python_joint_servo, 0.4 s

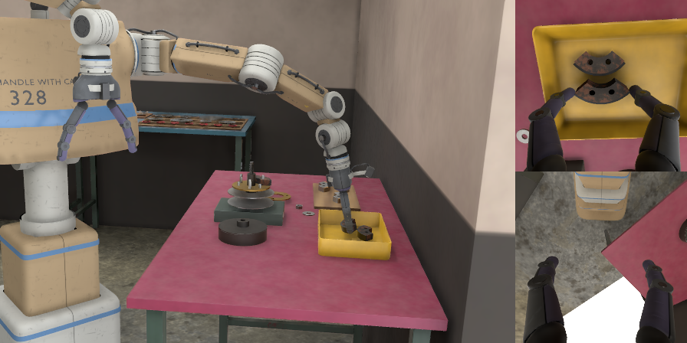R joints 127 -9 -98 98 -70 33 111, 284 8 280, 0 0 -100, 0 100 0, 126, tips 0 -74 146, 0 74 147. L joints 90 25 126 59 48 7 -47, 403 640 42, 17 16 -97, 69 -72 0, 83, tips 0 52 146, 0 -48 147. Torso joints 540. Base. Camera 1329 -482 513, -73 64 -23, 65 76 3
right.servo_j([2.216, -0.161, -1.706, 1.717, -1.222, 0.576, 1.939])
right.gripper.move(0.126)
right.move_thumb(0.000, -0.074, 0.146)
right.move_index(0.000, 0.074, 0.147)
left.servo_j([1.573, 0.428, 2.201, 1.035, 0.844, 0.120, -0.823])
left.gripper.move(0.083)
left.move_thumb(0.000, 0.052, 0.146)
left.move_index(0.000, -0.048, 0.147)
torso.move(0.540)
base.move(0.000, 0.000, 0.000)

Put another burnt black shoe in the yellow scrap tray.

right.servo_j([2.215, -0.163, -1.708, 1.714, -1.222, 0.577, 1.937])
left.servo_j([1.532, 0.437, 2.224, 1.006, 0.823, 0.101, -0.812])
left.gripper.move(0.069)
left.move_thumb(0.000, 0.043, 0.146)
left.move_index(0.000, -0.037, 0.147)
